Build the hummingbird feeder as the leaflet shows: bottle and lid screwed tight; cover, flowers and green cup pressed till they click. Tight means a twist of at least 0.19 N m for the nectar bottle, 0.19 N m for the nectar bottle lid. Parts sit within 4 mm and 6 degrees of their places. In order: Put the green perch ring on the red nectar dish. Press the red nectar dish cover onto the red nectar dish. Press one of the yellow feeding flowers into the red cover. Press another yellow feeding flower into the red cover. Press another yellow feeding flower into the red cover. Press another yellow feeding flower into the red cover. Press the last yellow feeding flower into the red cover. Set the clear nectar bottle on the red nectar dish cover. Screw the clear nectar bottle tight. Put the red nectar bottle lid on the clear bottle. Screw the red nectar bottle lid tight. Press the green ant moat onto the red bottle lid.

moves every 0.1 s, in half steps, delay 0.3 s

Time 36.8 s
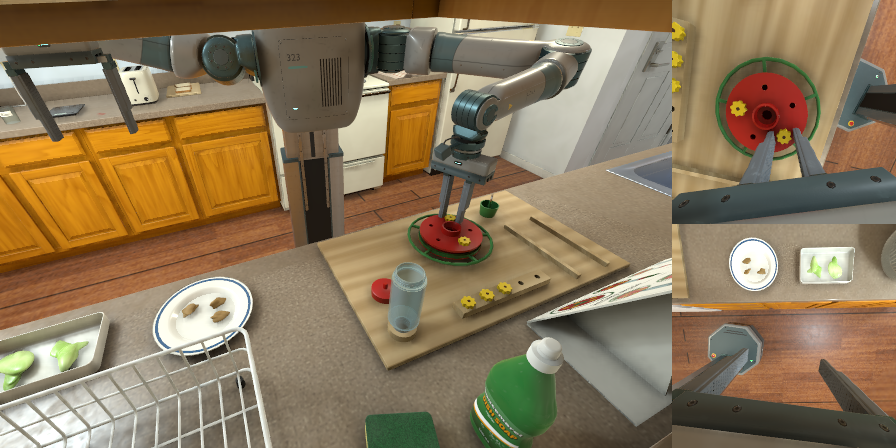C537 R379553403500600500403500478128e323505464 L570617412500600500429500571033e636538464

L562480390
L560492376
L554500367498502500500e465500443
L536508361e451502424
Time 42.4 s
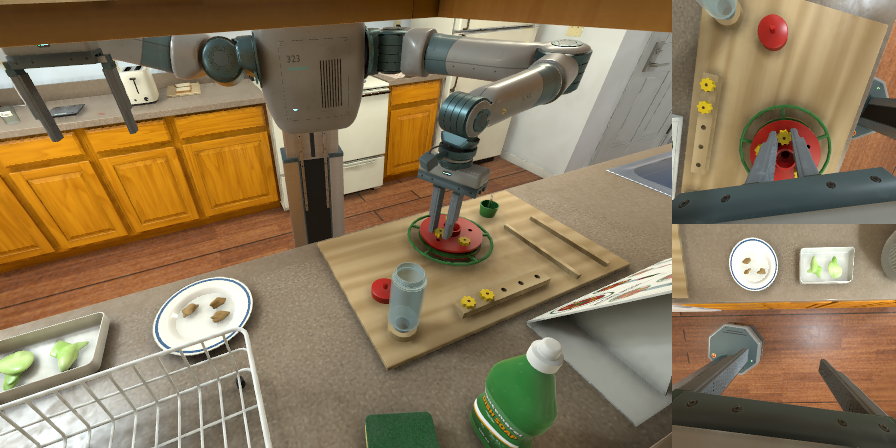C537 R379553403500600500403500478128e323505464 L557613393500600500429500571024e624537445

L500502502
L500506502
L500510502
L500512502
L500514502
L500514502
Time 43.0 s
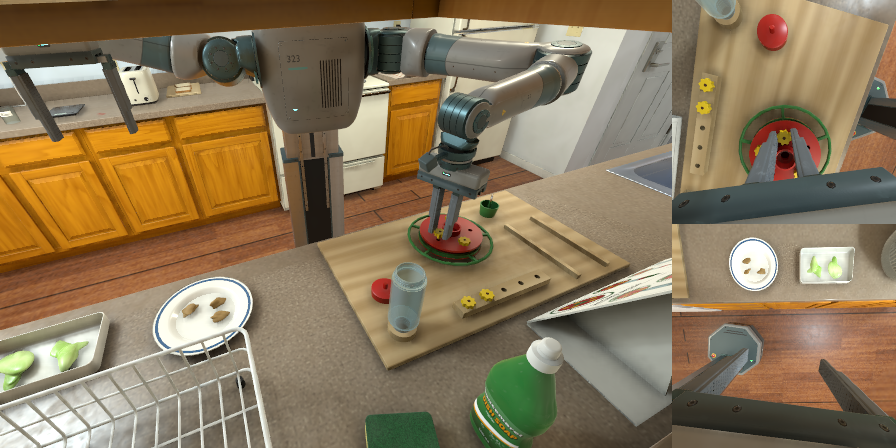C537 R379553403500600500403500478128e323505464 L557613393500600500429500571024e624537445

L503514503
L503514503
L503514503
L501516504
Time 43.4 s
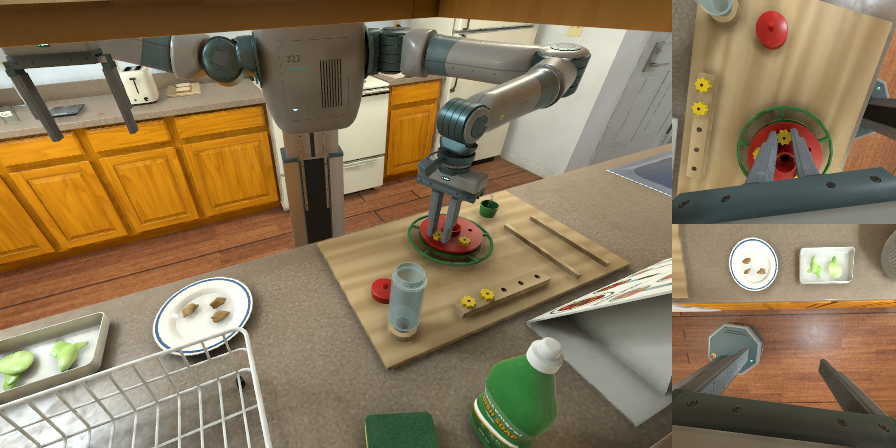C537 R379553403500600500403500478128e323505464 L557616393500600500429500571024e624538445

L503520503
L503524503
L503530503
L502500501500500500500
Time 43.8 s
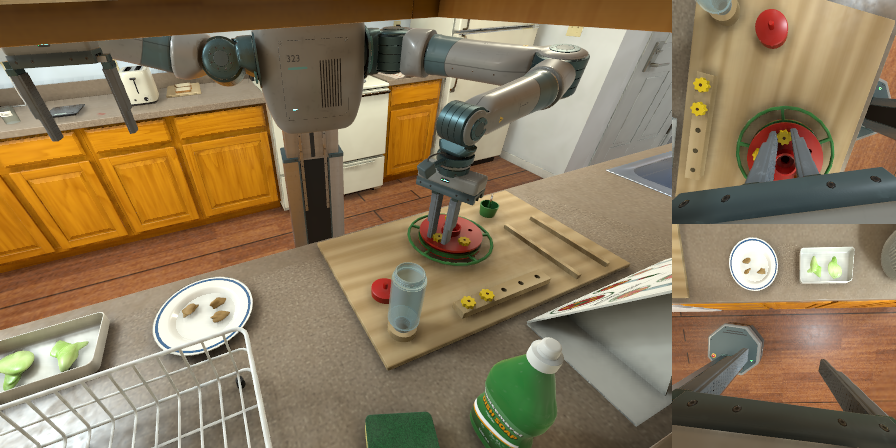C537 R379553403500600500403500478128e323505464 L557617393500600500429500571024e624539445

hold
hold
hold
hold
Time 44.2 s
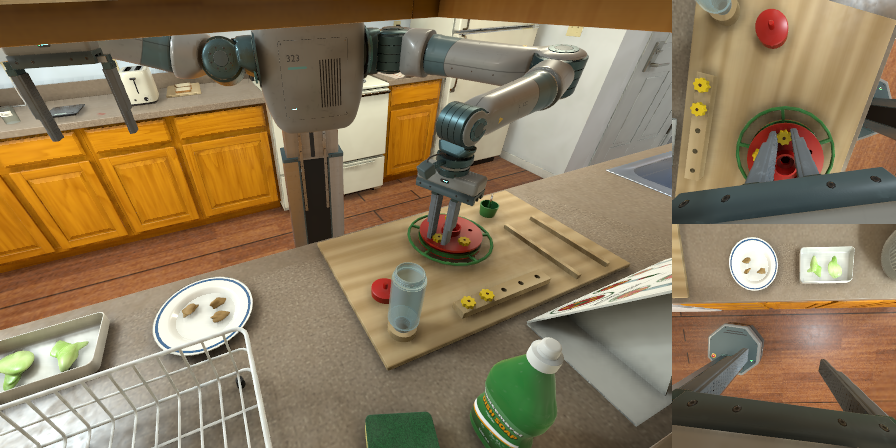C537 R379553403500600500403500478128e323505464 L557617393500600499429500571024e624540445

hold
L501500504500500500510
L501498504502500500509
L501490506
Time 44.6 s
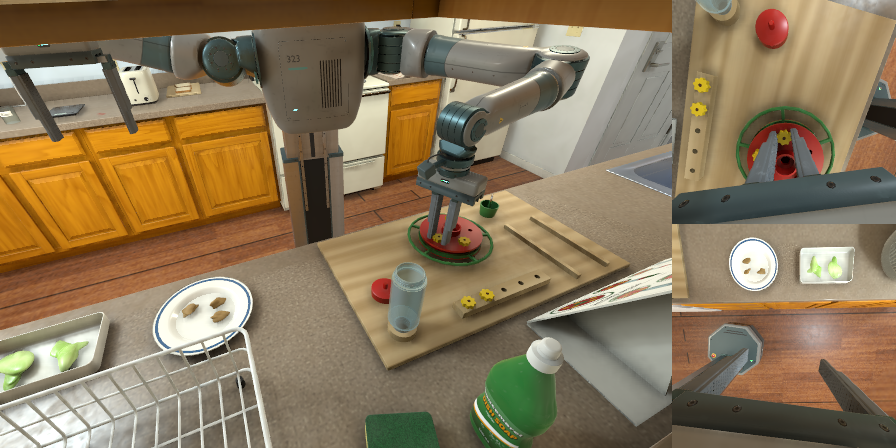C537 R379553403500600500403500478128e323505464 L557617393500600500429500571024e624540445

L503478503502502500500
L506464492500506500500
L511458477500514500500
L517464453500524500500
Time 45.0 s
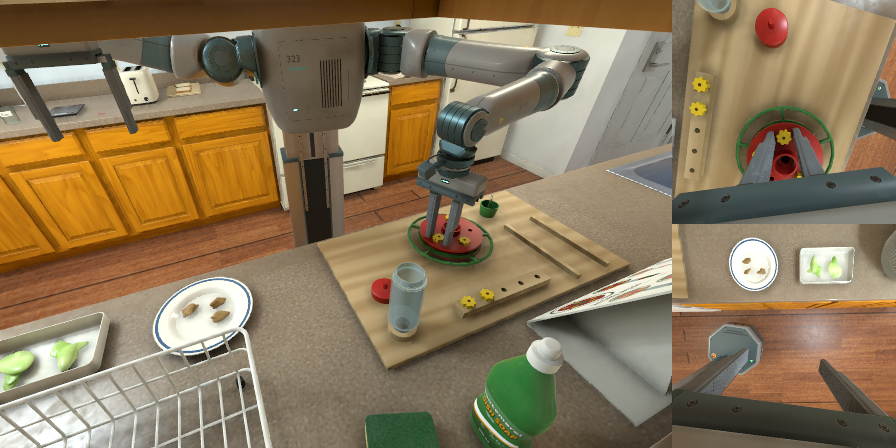C537 R379553403500600500403500478128e323505464 L557617393500600500429500571033e624539445

L525476432500536500500
L533492414500542500500
L536502405498546500500e469500466
L538508402498546500500e467502465
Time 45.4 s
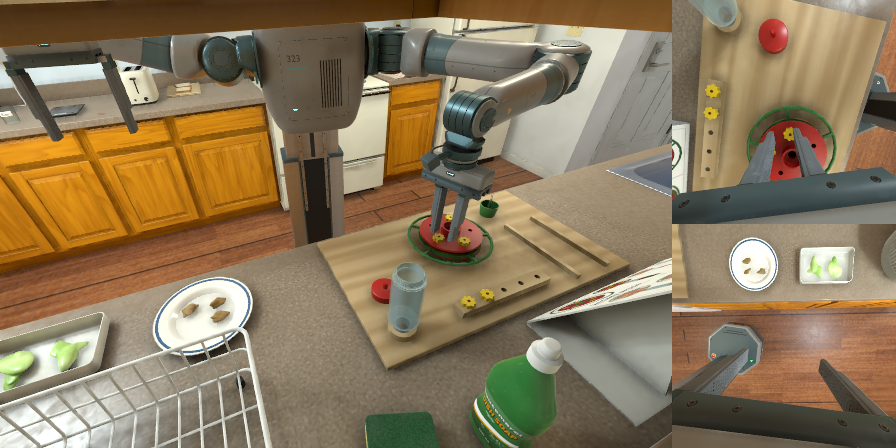C537 R379553403500600500403500478128e323505464 L559611389500600501435500576033e623537444

L536510403498548500500e461500460
L535510409498548500500
L533510414498548499500
L531508423498548499500
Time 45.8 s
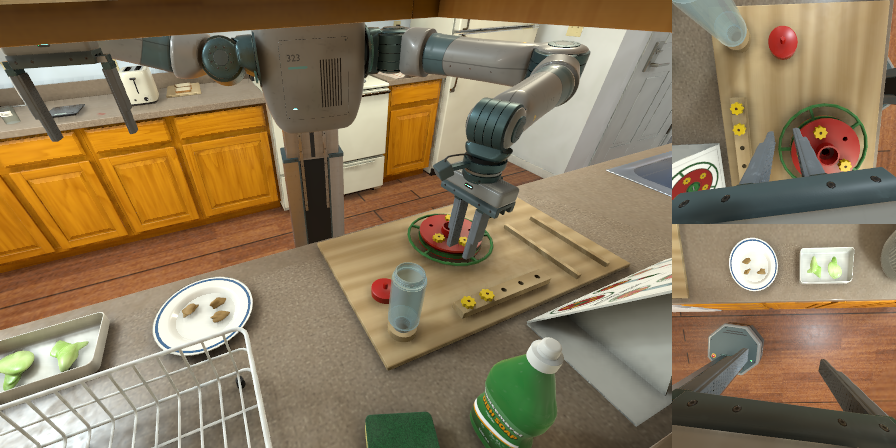C537 R379553403500600500403500478128e323505464 L564611374500600501455499589033e619536440

L527510434498546499500
L522514447498544500500
L517518459498538500500
L512520474498528500500
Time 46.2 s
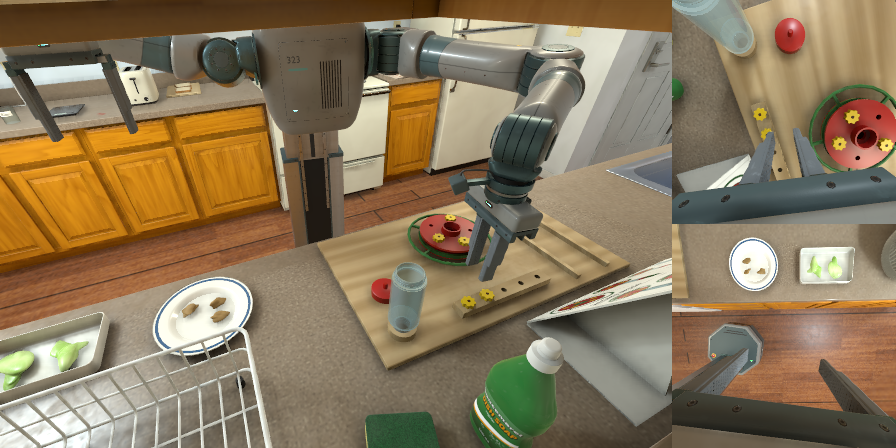C537 R379553403500600500403500478128e323505464 L568613362500600501476499597033e613537434

L507518486
L505512495
L502506500
hold
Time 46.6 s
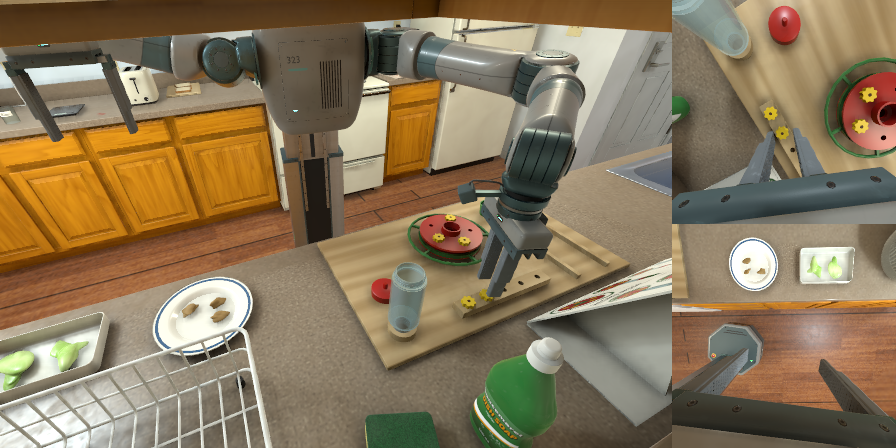C537 R379553403500600500403500478128e323505464 L571615355500600501497499600033e609539430

hold
hold
L501510504
L501518504
L501526504
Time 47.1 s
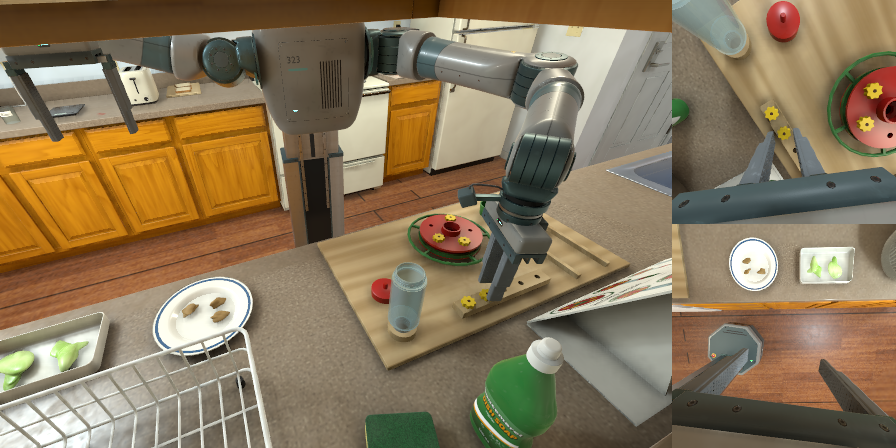C537 R379553403500600500403500478128e323505464 L571617354500600501500499600033e609540430

L501524504
L501518504
hold
hold
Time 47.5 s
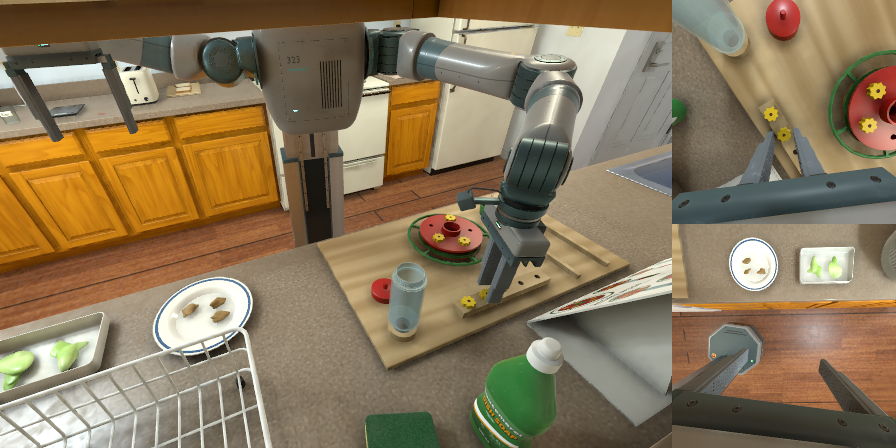C537 R379553403500600500403500478128e323505464 L571619354500600501500499600033e609541430

L500498502498500500467
hold
hold
hold
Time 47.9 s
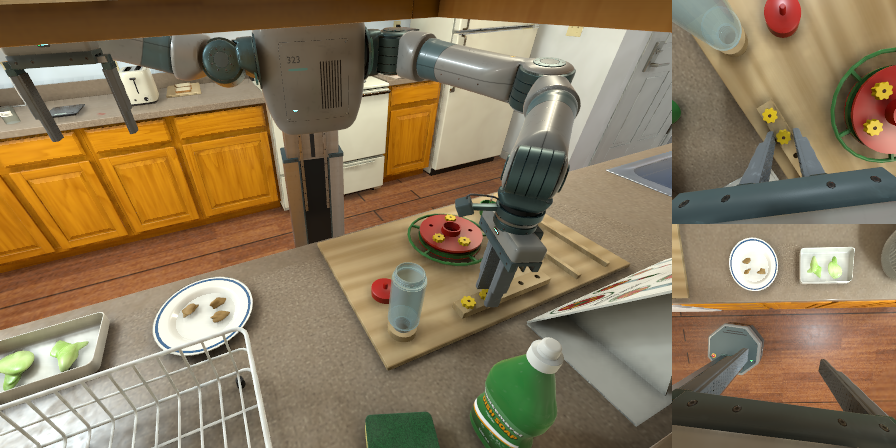C537 R379553403500600500403500478128e323505464 L571622354500600501500499600033e609543430

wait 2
L501482504
L502464510
L507446535e525464519
L512440567e546464538
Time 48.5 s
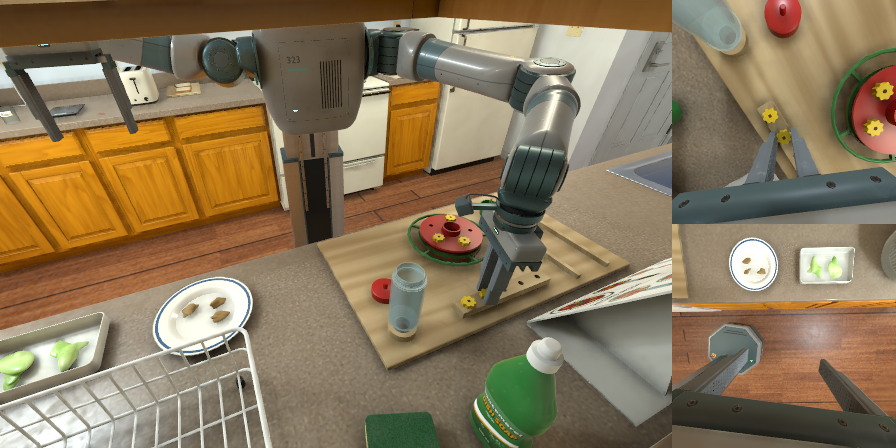C537 R379553403500600500403500478128e323505464 L571622354500600500500500600024e609543430

L519444604e569466562
L523454628e581472581
L525466644
L526474650
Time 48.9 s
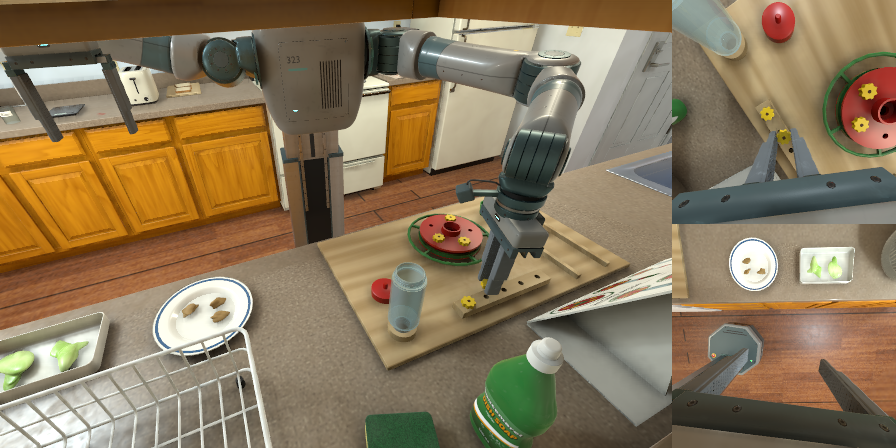C537 R379553403500600500403500478128e323505464 L572616357500600499500501600024e612539433

L525486644
L522496635
L518508617
L515516597
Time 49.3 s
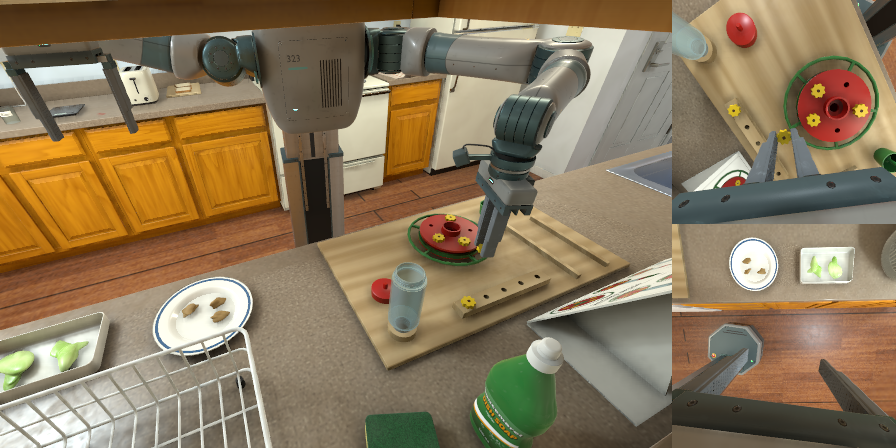C537 R379553403500600500403500478128e323505464 L575609377500600499500501600024e625535447

L511522569
L509524545
L504518526
hold
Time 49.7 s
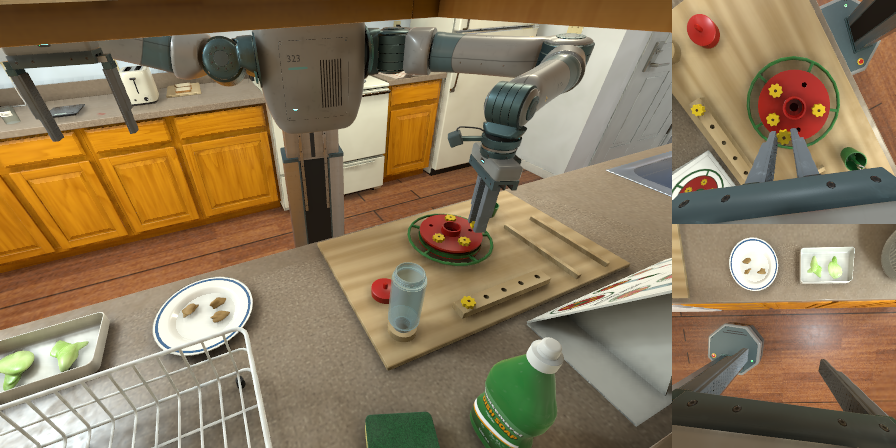C537 R379553403500600500403500478128e323505464 L578610396500600499500501600024e634535460

hold
hold
hold
hold
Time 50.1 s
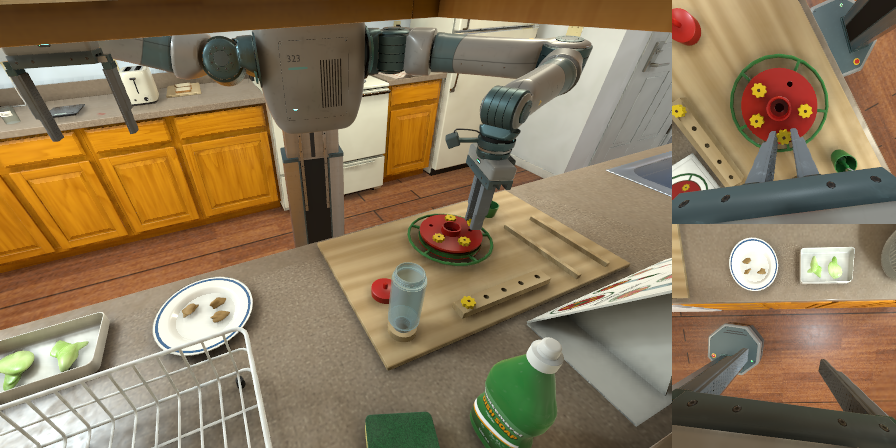C537 R379553403500600500403500478128e323505464 L579613401500600500500500600024e636537464

L500500502
L499502502
L499508502
L499512502
L500514502
L502514501
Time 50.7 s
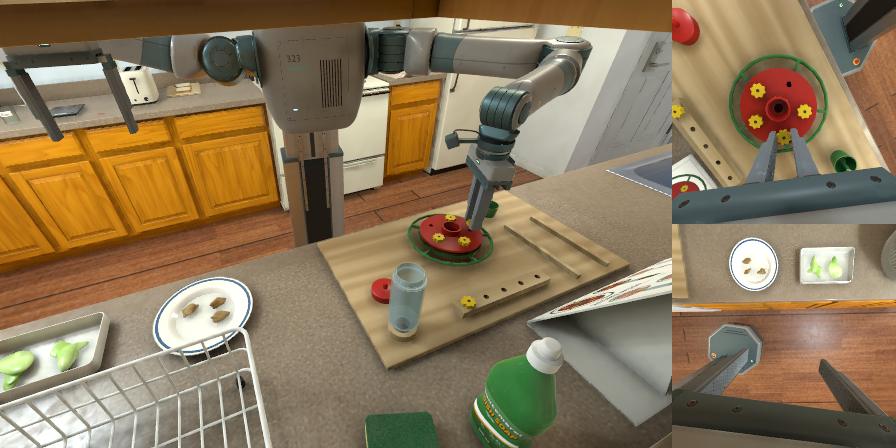C537 R379553403500600500403500478128e323505464 L579613401500600500500500600024e636537464

L502514501
L500514502
L500514502
L501516504e497500495
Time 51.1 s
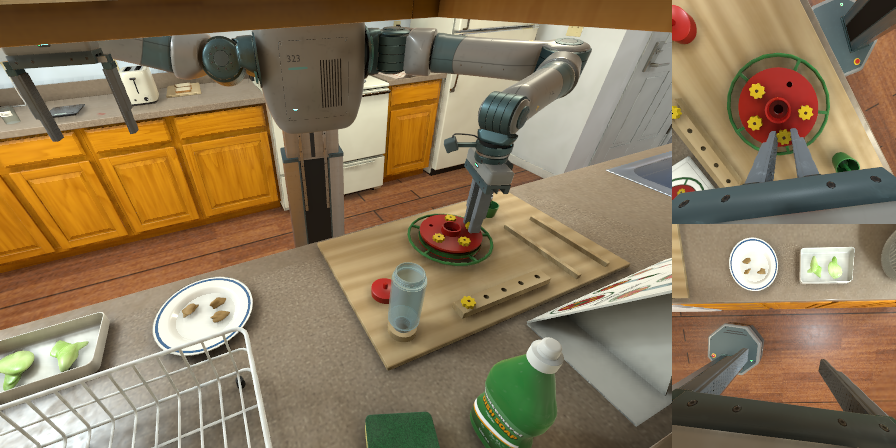C537 R379553403500600500403500478128e323505464 L579615401500600500500500600024e636538464

L501516504e497500495
L501522504e497502495
L501526504e497514497
L501528504e497514497
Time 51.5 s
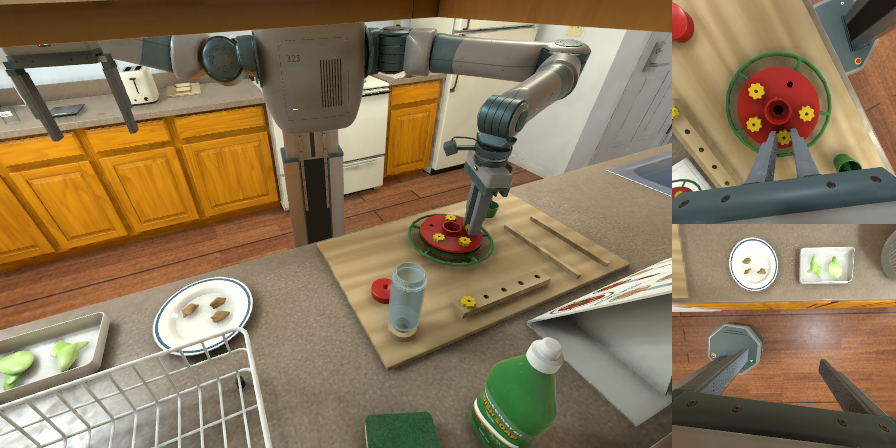C537 R379553403500600500403500478128e323505464 L579617401500600500500500600024e636539464

L502500501e500502500
hold
hold
hold
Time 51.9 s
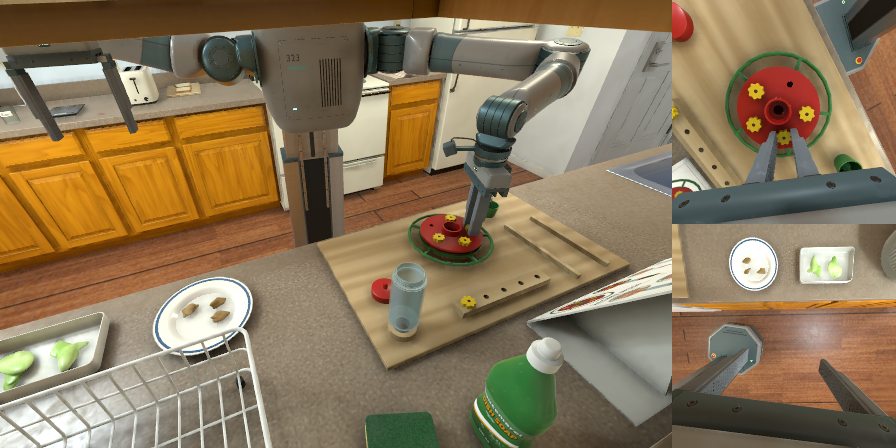C537 R379553403500600500403500478128e323505464 L579617401500600499500501600025e636539463

hold
hold
L501500504500500500510
L501500504500500500509
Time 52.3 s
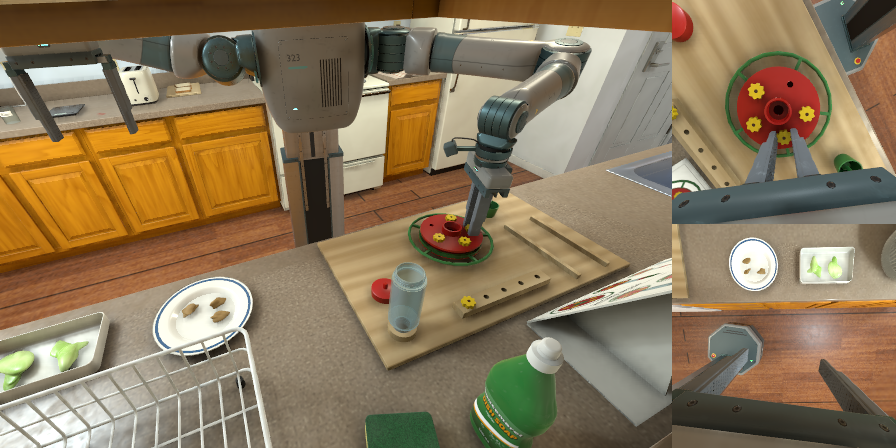C537 R379553403500600500403500478128e323505464 L579617401500600500500500600024e636538463

hold
hold
L499492502
L499478502
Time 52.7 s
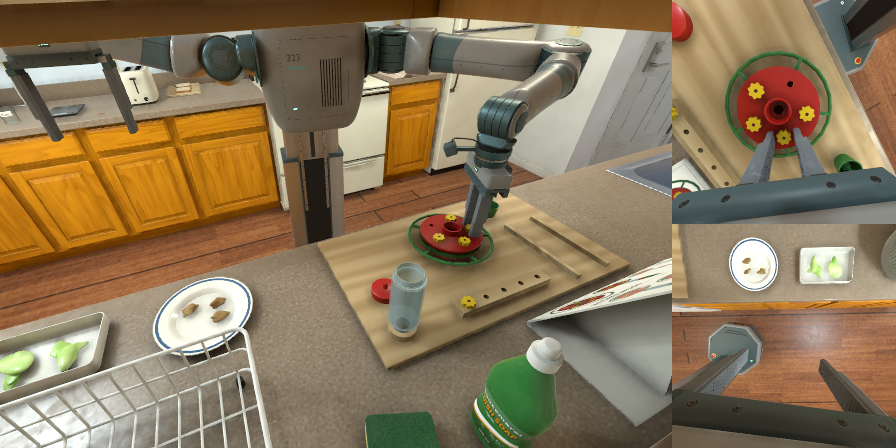C537 R379553403500600500403500478128e323505464 L579617401500600500500500600033e636538463

L496464491
L487456464
L478460433
L466476403
L457492383e432498399
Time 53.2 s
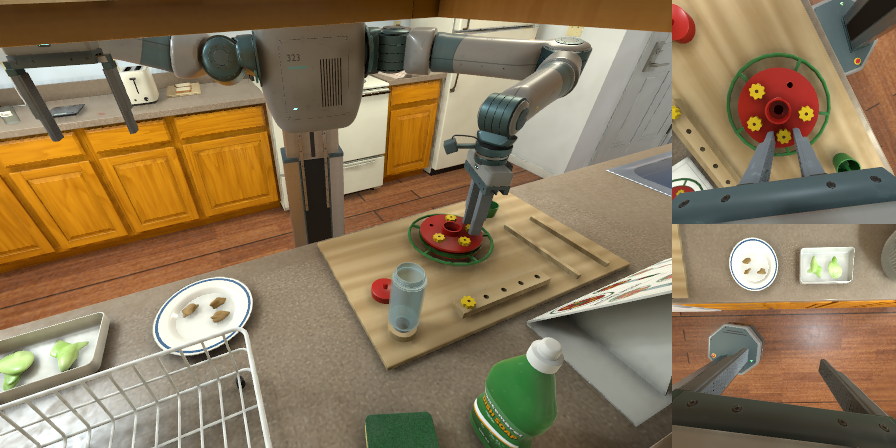C537 R379553403500600500403500478128e323505464 L578615401500600500500500600033e636538463

L454502371e423498393
L452508370
L452508370
L454508371
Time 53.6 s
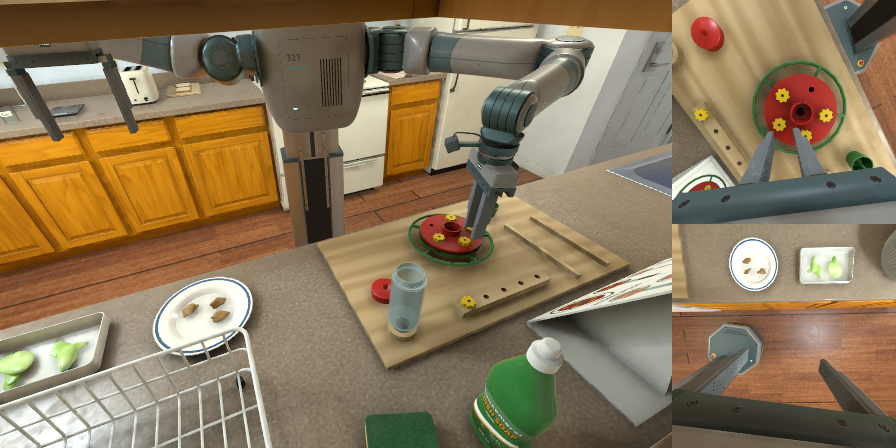C537 R379553403500600500403500478128e323505464 L575611391500600500500500600033e630536453

L459508380
L464510394
L468512411
L477518431
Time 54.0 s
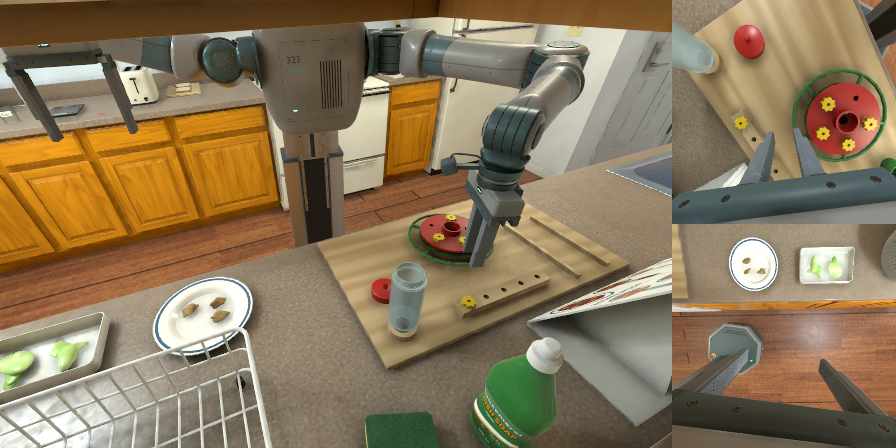C537 R379553403500600500403500478128e323505464 L568612371500600501500499600033e617537437

L485522456
L494522477
L498514490
hold
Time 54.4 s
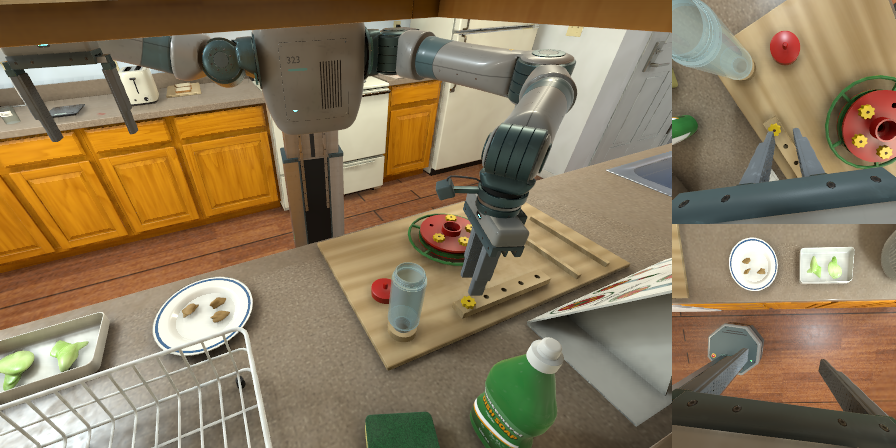C537 R379553403500600500403500478128e323505464 L562614353500600501500499600033e604539426

hold
hold
L500510502
L503520503e492504494
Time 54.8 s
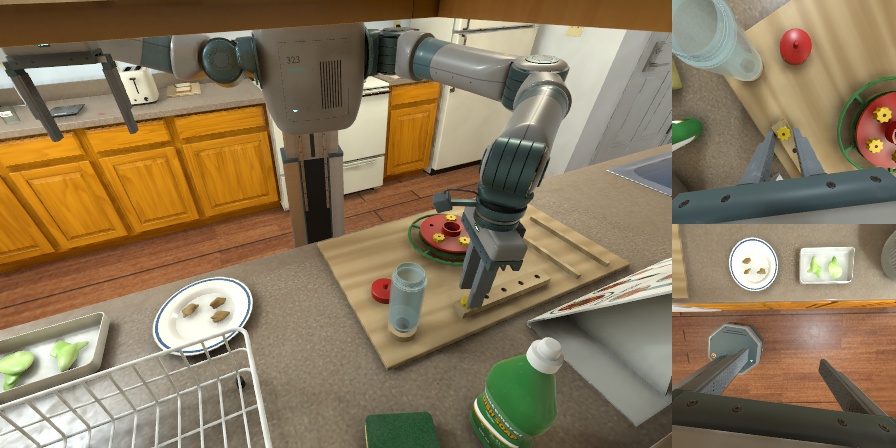C537 R379553403500600500403500478128e323505464 L561617350500600500500500600033e602541424

L503526503e493510496
L503526503
hold
hold
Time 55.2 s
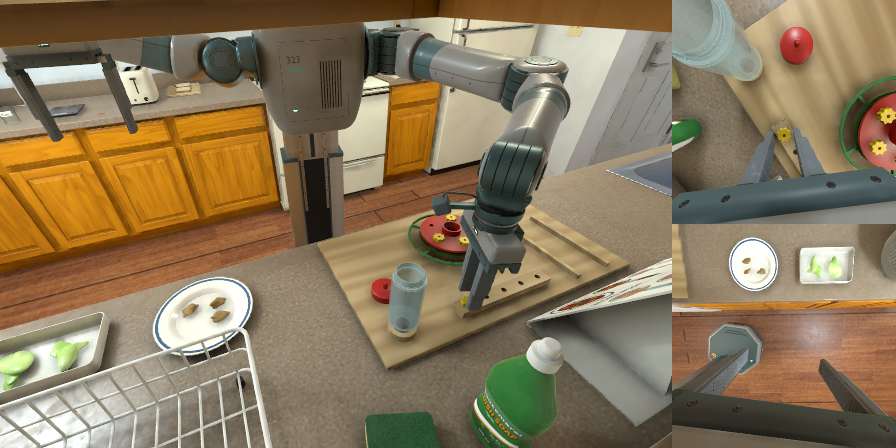C537 R379553403500600500403500478128e323505464 L561619350500600500500500600033e601541424

L500502502
L500500502500500500467
hold
hold
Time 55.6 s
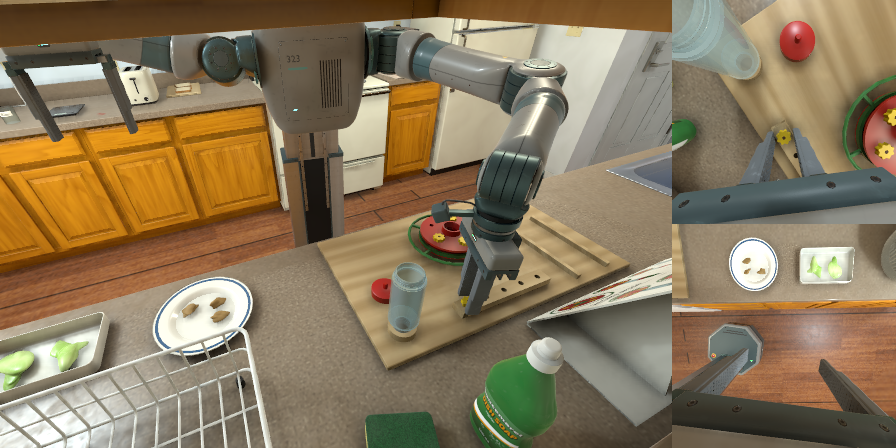C537 R379553403500600500403500478128e323505464 L561622350500600500500500600033e601542424

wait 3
L501482504
L500464508
L500446533
L497440564
